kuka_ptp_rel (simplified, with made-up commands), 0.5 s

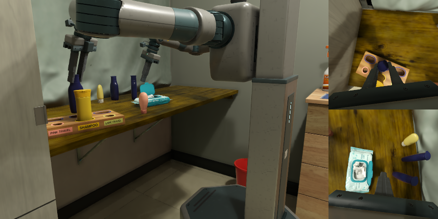R joints 83 24 -79 108 -110 88 7, 623 -14 886, 30 16 -94, 93 -27 25, 0. L joints 90 85 -78 122 -99 88 -129, 507 510 940, 32 8 -94, 25 -97 0, 34. Torso joints 602. Base. Camera -358 1064 1025, 59 -78 -22, -80 -61 -1

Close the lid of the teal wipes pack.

R: PTP_REL {A1 -1.32, A2 -0.19, A3 -0.87, A4 2.36, A5 -1.71, A6 -0.05, A7 2.50}
L: PTP_REL {A1 -1.03, A2 0.32, A3 -0.56, A4 0.44, A5 -0.88, A6 -1.29, A7 0.33}
L: GRIP(26.4)
